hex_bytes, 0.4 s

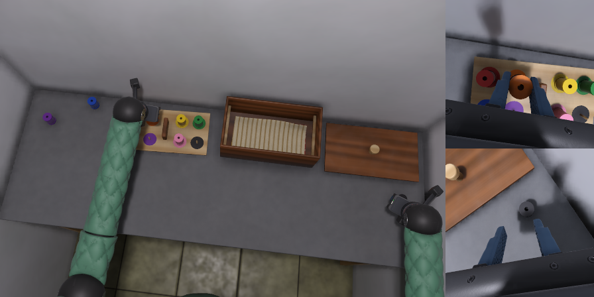R 556 1191 200, 20 91 37, 88 0 -48, 44. L -240 1202 511, 8 91 41, 98 0 -19, 29. Camera 1288, 1 95 30, 100 -1 0

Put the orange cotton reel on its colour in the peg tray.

82F89FA9B80080080198C7A78178E4800800801C43
